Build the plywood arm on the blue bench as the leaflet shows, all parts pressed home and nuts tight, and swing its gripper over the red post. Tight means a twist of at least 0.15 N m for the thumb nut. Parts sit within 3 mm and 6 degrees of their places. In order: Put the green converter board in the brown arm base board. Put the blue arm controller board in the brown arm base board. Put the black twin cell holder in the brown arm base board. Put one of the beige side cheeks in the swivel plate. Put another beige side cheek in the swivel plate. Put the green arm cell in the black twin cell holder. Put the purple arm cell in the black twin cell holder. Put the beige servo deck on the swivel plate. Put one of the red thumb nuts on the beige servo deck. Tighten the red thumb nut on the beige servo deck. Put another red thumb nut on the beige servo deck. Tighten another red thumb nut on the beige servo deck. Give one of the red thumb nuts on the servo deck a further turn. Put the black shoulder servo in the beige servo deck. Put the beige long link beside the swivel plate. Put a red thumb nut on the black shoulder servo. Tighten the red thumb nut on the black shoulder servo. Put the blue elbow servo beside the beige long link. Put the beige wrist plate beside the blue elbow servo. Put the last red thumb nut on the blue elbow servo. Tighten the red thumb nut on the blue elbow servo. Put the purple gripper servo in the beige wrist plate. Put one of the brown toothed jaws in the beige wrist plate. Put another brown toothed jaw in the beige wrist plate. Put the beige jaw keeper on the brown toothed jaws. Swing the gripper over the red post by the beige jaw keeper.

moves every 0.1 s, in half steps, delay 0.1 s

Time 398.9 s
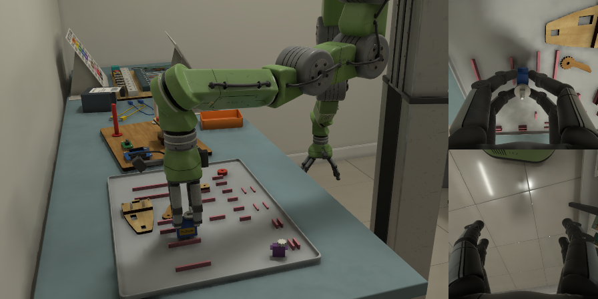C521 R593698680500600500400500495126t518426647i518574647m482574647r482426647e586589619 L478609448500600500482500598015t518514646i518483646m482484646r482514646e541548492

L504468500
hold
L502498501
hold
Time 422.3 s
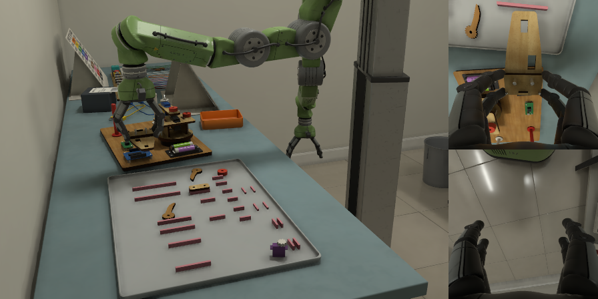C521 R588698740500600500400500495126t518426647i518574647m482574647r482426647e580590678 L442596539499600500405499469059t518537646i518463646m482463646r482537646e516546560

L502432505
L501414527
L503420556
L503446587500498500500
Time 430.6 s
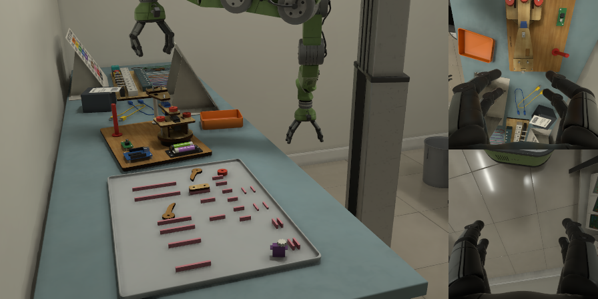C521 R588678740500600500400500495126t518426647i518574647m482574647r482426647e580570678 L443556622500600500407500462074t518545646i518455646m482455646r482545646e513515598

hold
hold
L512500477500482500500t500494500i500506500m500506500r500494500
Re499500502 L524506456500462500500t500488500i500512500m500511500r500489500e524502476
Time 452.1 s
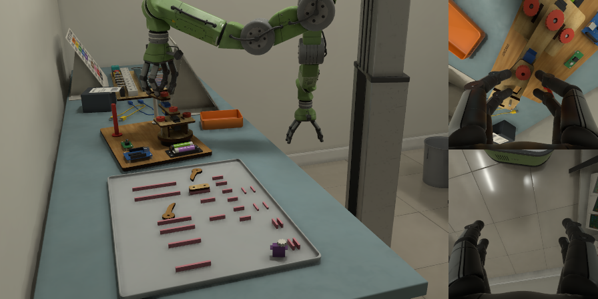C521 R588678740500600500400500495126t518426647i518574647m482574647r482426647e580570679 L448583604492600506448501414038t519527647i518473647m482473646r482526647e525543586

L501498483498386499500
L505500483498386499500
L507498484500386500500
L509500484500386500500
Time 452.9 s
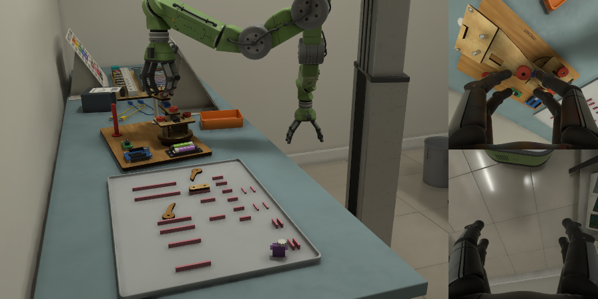C521 R588678740500600500400500495126t518426647i518574647m482574647r482426647e580570679 L450583598496600491591500458038t519527647i518473647m482473646r482526647e523546588

L518504499500386500500e496484498
L515502500500412500500e494494499
L507500499500456500500e496498500
hold
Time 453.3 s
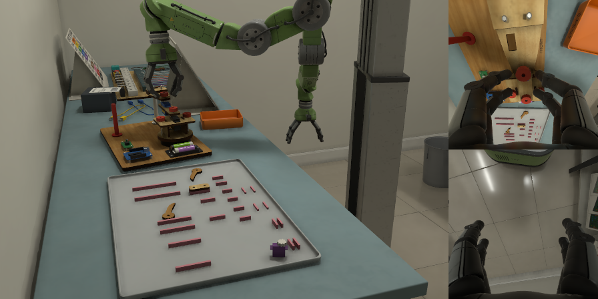C521 R588678740500600500400500495126t518426647i518574647m482574647r482426647e580570678 L453584598504599491594500533038t519527647i518473647m482473646r482526647e523543588

hold
hold
Lt500496499i500503500m500502500r500497500
Lt500490499i500508500m500508500r500492500
Lt500494500i500506500m500506500r500495500
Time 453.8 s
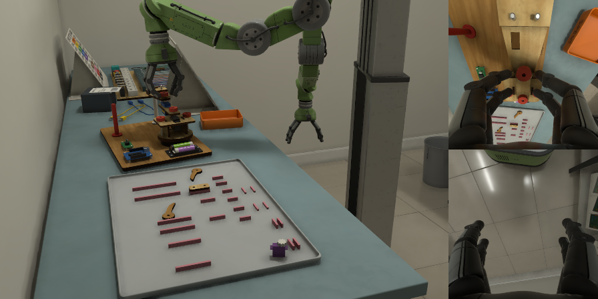C521 R588678740500600500400500495126t518426647i518574647m482574647r482426647e580570678 L453584598504599491592500538037t519526647i518473647m482474646r482526647e523543588

Lt500496498i500507498m500507498r500493498
Lt500499500i500502500m500501500r500498500
Lt500496500i500504500m500504500r500496500
Lt500497501m500502501r500497501
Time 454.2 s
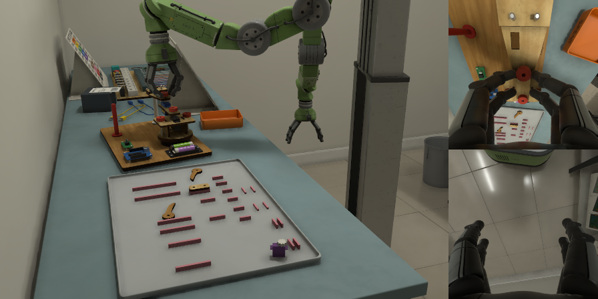C521 R588678740500600500400500495126t518426647i518574647m482574647r482426647e580570678 L453584598504600491593500538022t519519646i518481646m482481645r482519646e523543588

Lt500502500i500504500m500504500r500496500
Lt500497499i500503499r500497499
Lt500492497i500511496m500509497r500491496
Lt500486495i500518492m500515493r500485493
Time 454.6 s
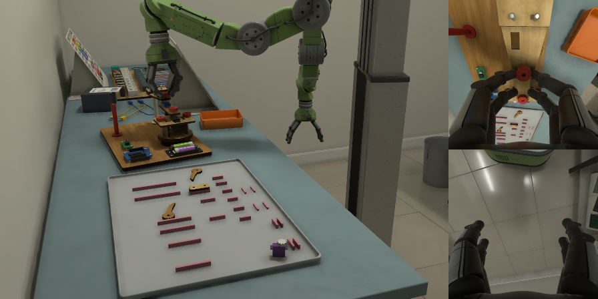C521 R588678740500600500400500495126t518426647i518574647m482574647r482426647e580570678 L453584598504600491593500538021t519519646i518482647m482484646r482515646e523543588

Lt500486495i500519492m500516493r500484493
Lt500485495i500520492
Lr500492497
hold
Lt500486494i500519492m500507497r500493497
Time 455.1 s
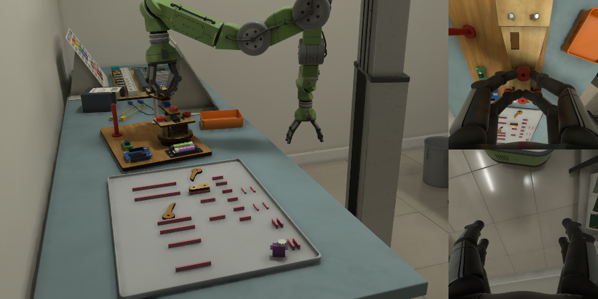C521 R588678740500600500400500495126t518426647i518574647m482574647r482426647e580570678 L453584598504600491593500538017t519517647i518483646m482493642r482505642e523543588

Lt500487495i500518493m500506498r500494498
Lt500488495i500516494m500505498r500496498
L501498498500504500500t500489496m500504499r500496499
L499498497500522500500i500515495r500497499
L495498498500548500500t500490496m500503499
L490500498502580501500i500514495r500498499
L487500499502604501500t500491496i500513495m500502499r500499499
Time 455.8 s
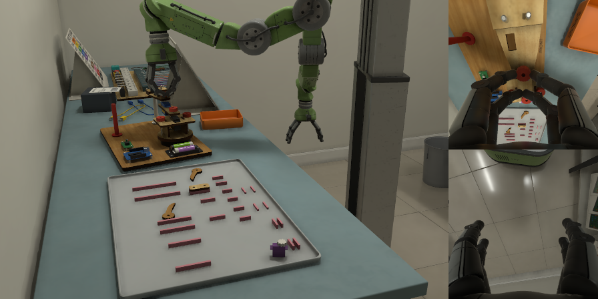C521 R588678740500600500400500495126t518426647i518574647m482574647r482426647e580570678 L452584598503599490598499521018t519517647i518483646m482493643r482506643e523543588

L487500501501616503500t500491497i500512496
L487500505501618503500m500501500
L488498508500618500500i500514495m500502499r500498499
Re500502500 L491500511500618500500t500490496r500497499e508488497
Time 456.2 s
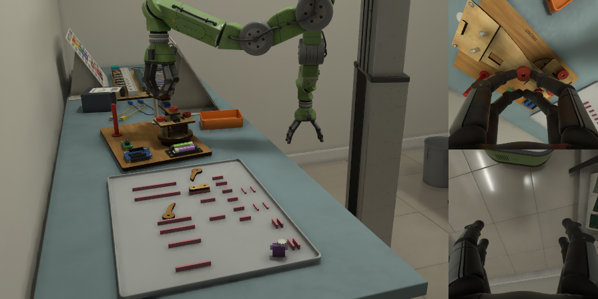C521 R588678740500600500400500495126t518426647i518574647m482574647r482426647e580570678 L449584599494600492583500444018t519517647i518483646m482493643r482506643e525543587

L494500513502618501500
L498498514502618501500i500513495r500498499
L501498513501618503500
L504500515501618503500
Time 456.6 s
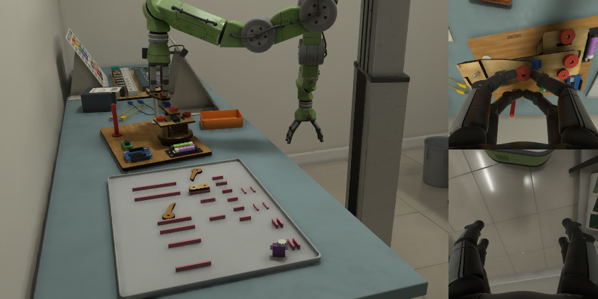C521 R588678740500600500400500495126t518426647i518574647m482574647r482426647e580570678 L447584602491600499511500401018t519517646i518483646m482493643r482506643e526541587

L509500515500620500500
L512498512500620500500i500515495m500503499r500497499
L513498510502618501500i500516494m500504498r500496498
L516500507502618501500
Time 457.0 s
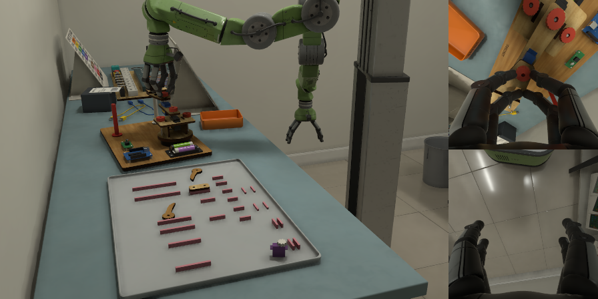C521 R588678740500600500400500495126t518426647i518574647m482574647r482426647e580570678 L448584605493600507431500428018t519516646i518482646m482493643r482506643e526538586

L518500504500618500500
L518498499500620500500
Re501500498 L518498495502620501500t500490496e496466500
L517500492502618501500t500489496i500516494
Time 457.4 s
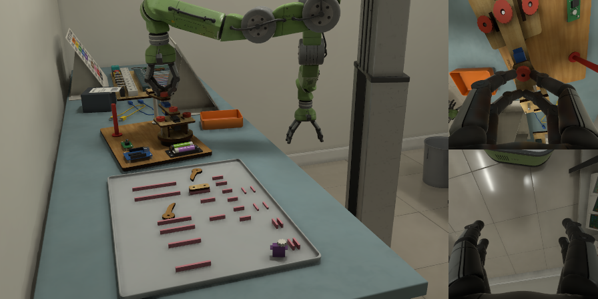C521 R588678740500600500400500495126t518426647i518574647m482574647r482426647e580570678 L452584607501600510400501507018t519517646i518483646m482493643r482506642e526534586

L516500489502618501500
L513498486500620500500
L512498483500620500500
L508500482502618501500
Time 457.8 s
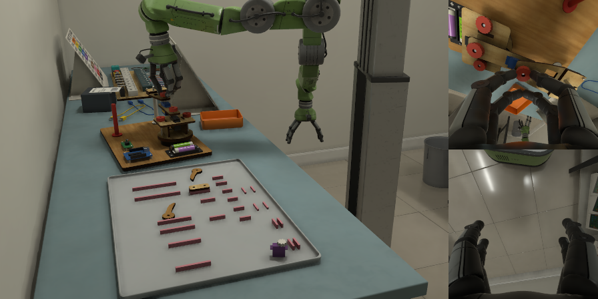C521 R588678740500600500400500495126t518426647i518574647m482574647r482426647e580570678 L455584605509599506441500581018t519517646i518483646m482493643r482506642e525527586

L504500482502618501500e499490502
L501500483500612500500e498498504
L501500487500572500500e499500502
hold
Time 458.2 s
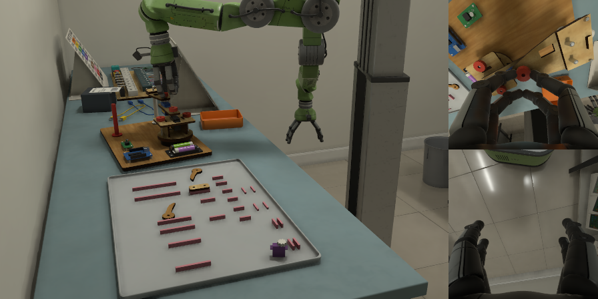C521 R588678740500600500400500495126t518426647i518574647m482574647r482426647e580571678 L456584601510599498522500598018t519517646i518483646m482493643r482506642e525524587

L501500498
hold
Lt500492497i501512496m500502499r500497499
Lt500497499i500504499m500501500r500499500
Lt500501500i500499500m500499500r500501500
Lt500501500i500499500m500499500r500501500
L503500499502496501500t500502500i500498500m500498500r500502500
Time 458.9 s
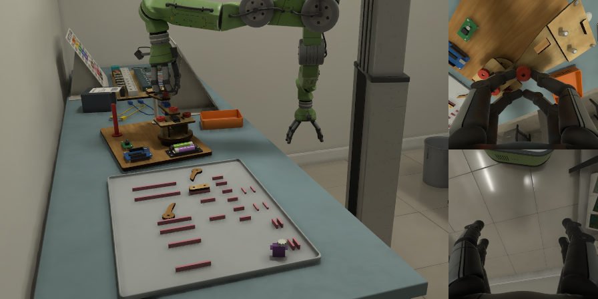C521 R588678740500600500400500495126t518426647i518574647m482574647r482426647e580570678 L455584601510599497533500595020t519518647i518482647m482492643r482507643e525524587

L504496502500478500500t500502500i500498500m500497500r500503500
L503492503500454500500t500506500i500494500m500492501r500509501
L502492510500420500500t500508500i500492500m500486503r500515503
L501496513498394499500t500506500i500494500m500486503r500515503
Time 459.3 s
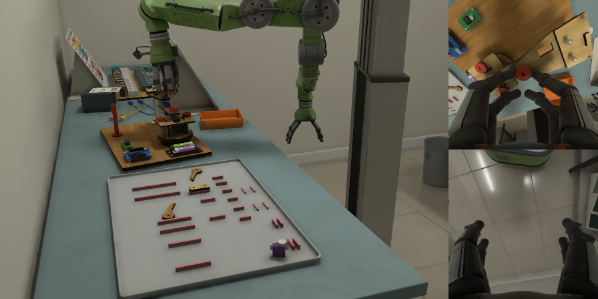C521 R588678740500600500400500495126t518426647i518574647m482574647r482426647e580570678 L456584602510599500509499600028t519522647i518478647m482487643r482512643e525525587

L498498514498384499500m500489503r500511503
L494498513500382500500m500494501r500506501
L492500512500380500500r500503501
L490500509500380500500m500498500r500502500
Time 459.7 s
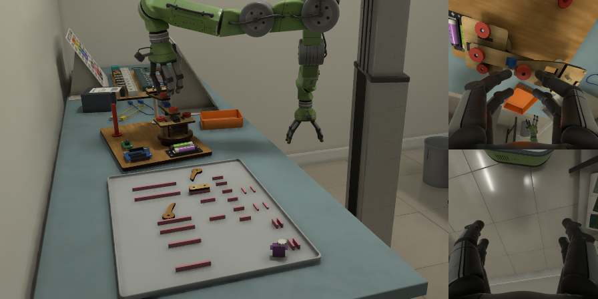C521 R588678740500600500400500495126t518426647i518574647m482574647r482426647e580570678 L454583605508599507431500573037t519527647i518473647m482475647r482525646e525530586

L487500505500380500500
L486498502500380500500r500501500
L486498498500382500500
L485498495500382500500
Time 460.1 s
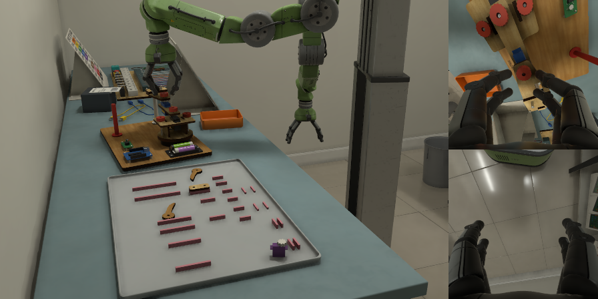C521 R588678740500600500400500495126t518426647i518574647m482574647r482426647e580570678 L451583607500599510400500493037t519527647i518473647m482474646r482526646e525537586

L486500492500380500500
L490500489498380499500
L491498485498380499500
L494498484500380500500
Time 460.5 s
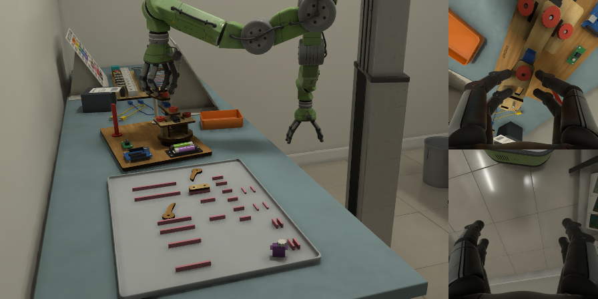C521 R588678740500600500400500495126t518426647i518574647m482574647r482426647e580570678 L448584605492600506441500419037t519527647i518473647m482473646r482526646e525542586

L498500484500382500500
L501498483500382500500
L505498483500380500500
L508500482498380499500
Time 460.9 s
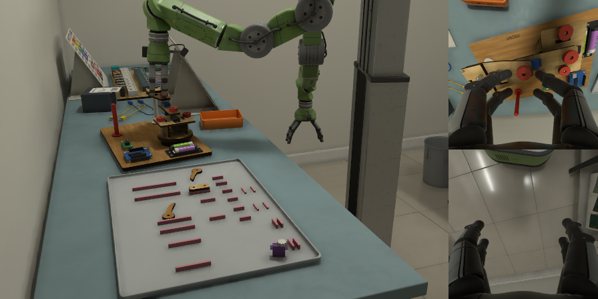C521 R588678740500600500400500495126t518426647i518574647m482574647r482426647e580570678 L447583601490600498524501403037t519527647i518473647m482473646r482526646e525545587

L511500485498380499500
L515500487500382500500
L515500491500382500500
Re499500502 L518502493500380500500e495488502
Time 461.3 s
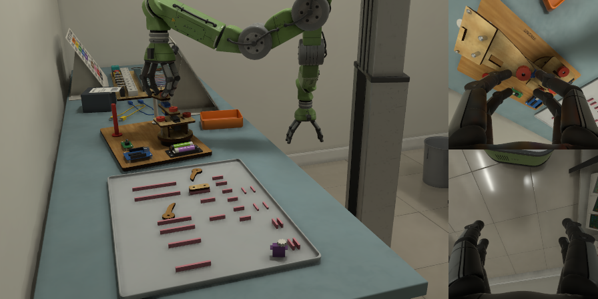C521 R588678740500600500400500495126t518426647i518574647m482574647r482426647e580570678 L450584598496600491590500457037t519527647i518473647m482473646r482526646e524546588

Re499500502 L519502497500380500500e500476500
L518504499500390500500e498482499
L511502500500430500500
hold
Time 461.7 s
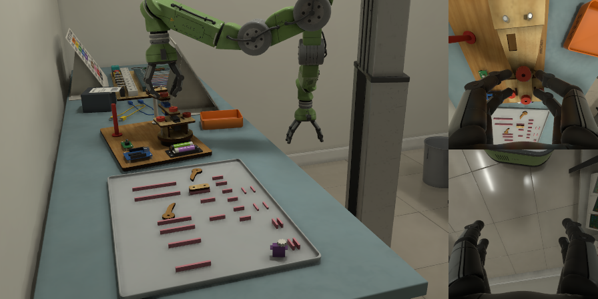C521 R588678740500600500400500495126t518426647i518574647m482574647r482426647e580570678 L453585598504600491593500536037t519527647i518473647m482473646r482526646e523543588

L503498499500496500500
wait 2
Lt499497500i500503500m500502500r500498500
Lt499491500i500509500m500508500r500492500
Lt500493500i500506500m500506500r500494500
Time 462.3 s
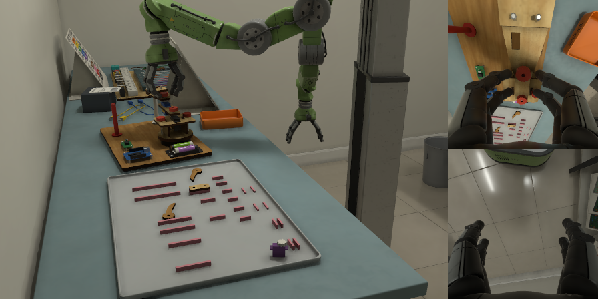C521 R588678740500600500400500495126t518426647i518574647m482574647r482426647e580570678 L453584598504600491591500541037t519526647i518473647m482474646r482526646e523543588

Lt500495498i500507498m500507498r500493498
Lt500498500i500502500m500501500r500499500
Lt500496500i500505500m500504500r500496500
Lt500497501i500499501r500498501
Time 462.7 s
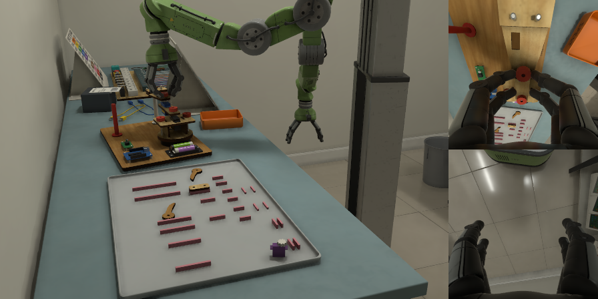C521 R588678740500600500400500495126t518426647i518574647m482574647r482426647e580570678 L453585598504600491591500541022t518519646i518481646m482481645r482519645e523543588

Lt500501500r500497501
Lt500497499i500505498m500502499r500498499
L501500498t500492497i500513496m500509497r500491497
Lt500486495i500520492m500516493r500484493
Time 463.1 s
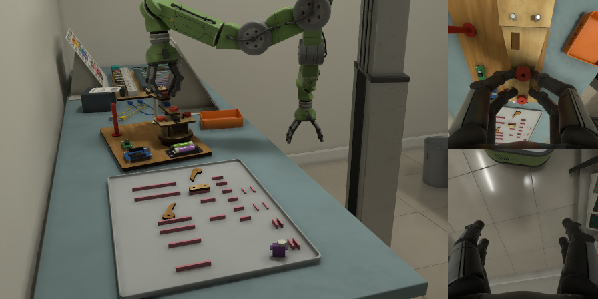C521 R588678740500600500400500495126t518426647i518574647m482574647r482426647e580570678 L453584598504600491591500541022t518518647i518480647m482483646r482517646e523543588

Lt500486494i500521492m500516493r500484493
Lt500485494
Lm500507497r500493497
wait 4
L501498498500504500500
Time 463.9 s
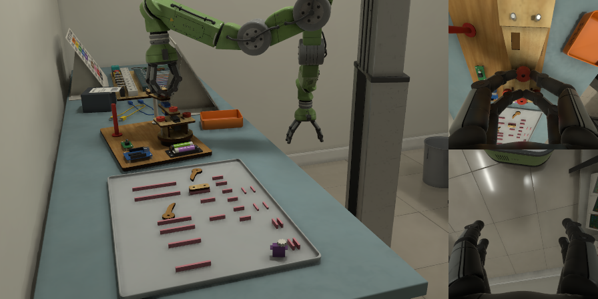C521 R588678740500600500400500495126t518426647i518574647m482574647r482426647e580570678 L453585598504600491591500541018t518516646i518483646m482494642r482506642e523543588

L499498497500524500500
L495498496500548500500
L491498496500580500500
L487500499502606501500
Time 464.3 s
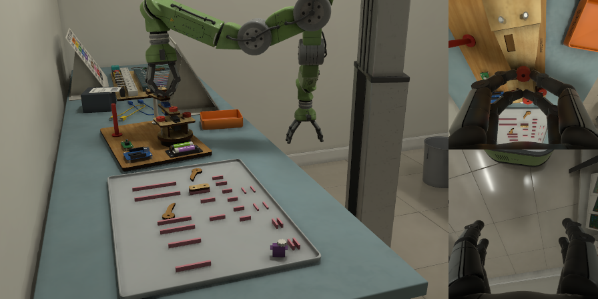C521 R588678740500600500400500495126t518426647i518574647m482574647r482426647e580570678 L452585598502599490599500517018t518517646i518483646m482494642r482506642e523543588

L486500502502618501500
L487498505502618501500t500486495m500506498r500494498
L490498509500620500500
L491500511500620500500
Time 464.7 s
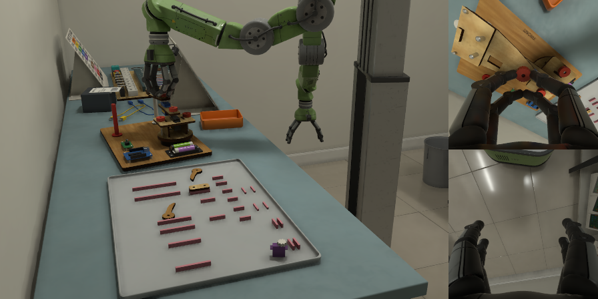C521 R588678740500600500400500495126t518426647i518574647m482574647r482426647e580570678 L449585599494600493578500437018t518516646i518483646m482494642r482506642e525543587

L494500513502620501500t500487495i500518493m500505498r500495498
L498498514502618501500t500488496i500516494m500503499r500497499
L502498514502618501500t500489496i500515495m500502499r500498499
Re500500500 L504500515502620501500t500490496i500514495m500501499r500499499e504482495
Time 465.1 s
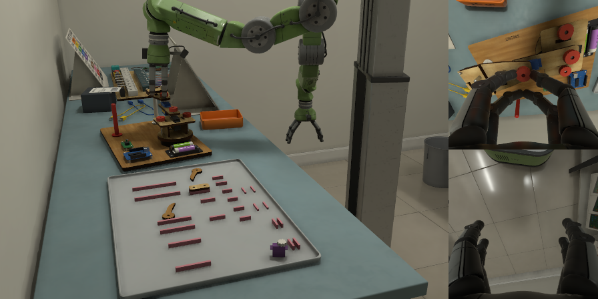C521 R588678740500600500400500495126t518426647i518574647m482574647r482426647e580570678 L447585602491600500501500400018t518517647i518483646m482494643r482507643e526542587

L507500514502620501500i500513496m500499500r500500499
L512498512502620501500t500492497i500512496r500501500
L516500509501620503500
L516500507502620501500t500490497i500514495m500502500r500498500
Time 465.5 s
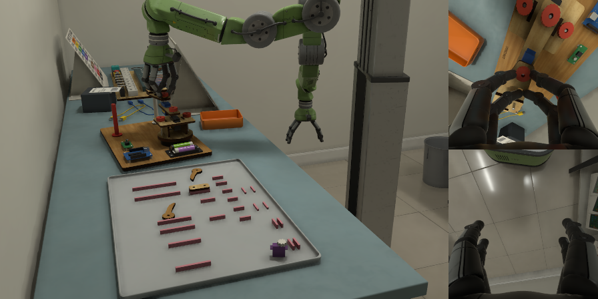C521 R588678740500600500400500495126t518426647i518574647m482574647r482426647e580570678 L449585606494599508423501436018t519517647i518482647m482493643r482508643e526538586

L518500504500620500500t500489496i500515494m500503499r500497499
L518500499500618500500
L519500497502618501500t500490496i500514495m500502499r500498499
L517500492502620501500t500491497i500513496m500501500r500499500
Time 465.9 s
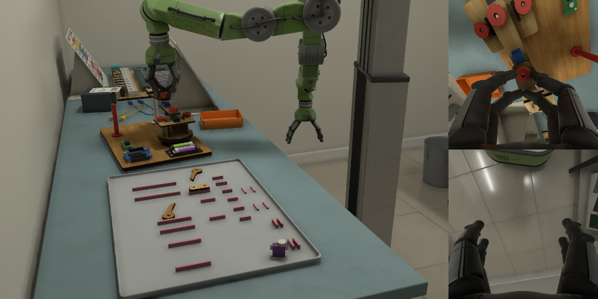C521 R588678740500600500400500495126t518426647i518574647m482574647r482426647e580570678 L452585607502599510402501518018t519517647i518483647m482493643r482507643e526533586

L516500489502620501500i500512496m500499500r500500501
L515500487500620500500
Re500500500 L512500483500620500500t500492497i500511496m500499500r500501500e497462503
L508500482500620500500i500510497m500499501e497474503
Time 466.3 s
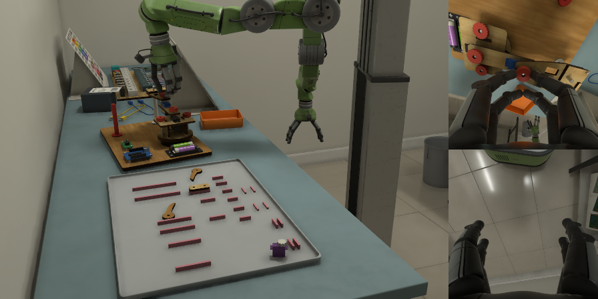C521 R588678740500600500400500495126t518426647i518574647m482574647r482426647e580570678 L455585605509599505451500587018t519517647i518483647m482492643r482508644e525527586

L504500482502620501500m500499501r500502500e498492504
L501500483502612501500r500501500e498500504
L501500487500572500500i500511496m500501500r500499500
L501500494m500501499
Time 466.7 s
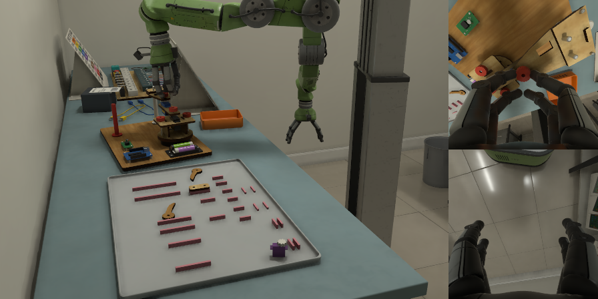C521 R588678740500600500400500495126t518426647i518574647m482574647r482426647e580570678 L456585601510599497530500595018t519517647i518482647m482491644r482509643e525524587

L501500498500504500500t500491497i501512496
hold
Lt500494498i500508497
Lt500498499i500503499
Lt500501500i500499500m500499500r500501500
Lt500501500i500499500m500498500r500502500
L503500499500496500500t500502500i500498500m500497500r500503500
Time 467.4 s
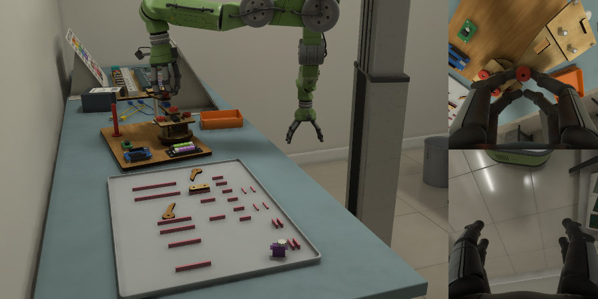C521 R588678740500600500400500495126t518426647i518574647m482574647r482426647e580570678 L455585601510599497535500594021t519518647i518481647m482492643r482508643e525524587

L504496502500478500500t500502500i500498500m500497501r500503500
L504492506500452500500t500506500i500494500m500492502r500508501
L502492510500420500500t500508500i500491500m500487503r500514503
L501496513500394500500i500494500m500487503r500514503
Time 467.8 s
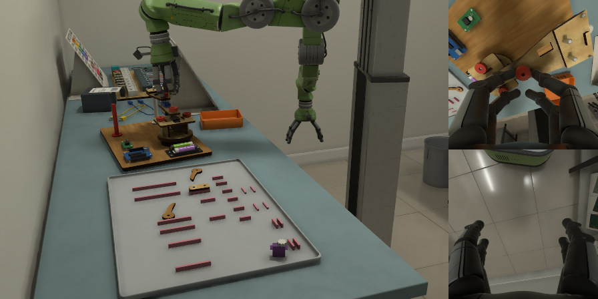C521 R588678740500600500400500495126t518426647i518574647m482574647r482426647e580570678 L456584602510599499511500599028t519522647i518478647m482487644r482513644e525525587

L498498514500382500500m500490502
L494500513500382500500m500494501r500506501
L491500509500382500500
L490498509500380500500m500498500
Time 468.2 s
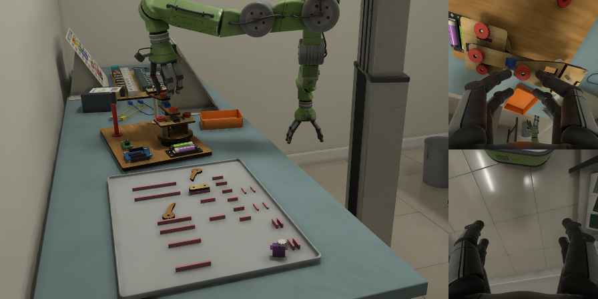C521 R588678740500600500400500495126t518426647i518574647m482574647r482426647e580570678 L454584605508599507432500574038t519527647i518473647m482475647r482525647e525530586

L489498506500380500500
L486498502500380500500
L485500500500380500500
L485498495500380500500
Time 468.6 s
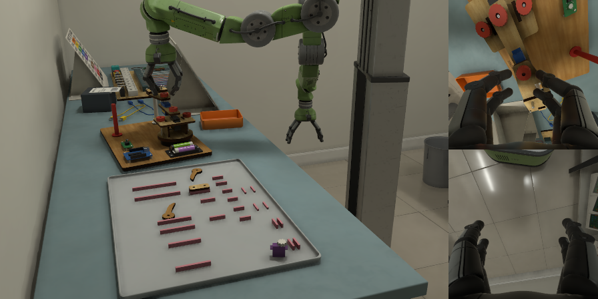C521 R588678740500600500400500495126t518426647i518574647m482574647r482426647e580570678 L451584607500599510400500495038t519527647i518473647m482474647r482527647e525537586

L486498492500380500500
L490500489500382500500
L493500486500382500500
L494498484500380500500
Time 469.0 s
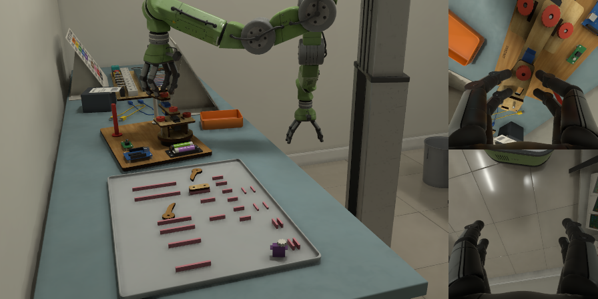C521 R588678740500600500400500495126t518426647i518574647m482574647r482426647e580570678 L448584605492599506440500420038t519527647i518473647m482473647r482527647e526542586

L497498483500380500500
L501500483500380500500
L505500483500380500500
L510500483501380498500
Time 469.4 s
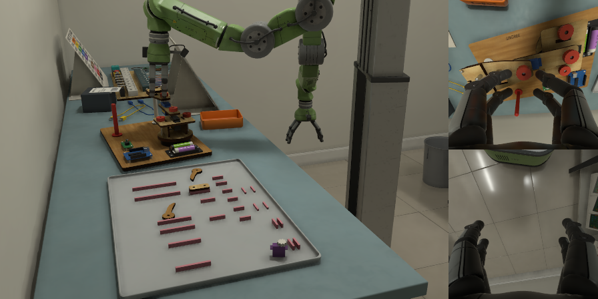C521 R588678740500600500400500495126t518426647i518574647m482574647r482426647e580570678 L447584602490599498524501403038t519527647i518473647m482473647r482527647e525545587

L511498485501380498500
L512498488498382499500
L516500489498380499500
Re501500498 L518502495500380500500e495488502
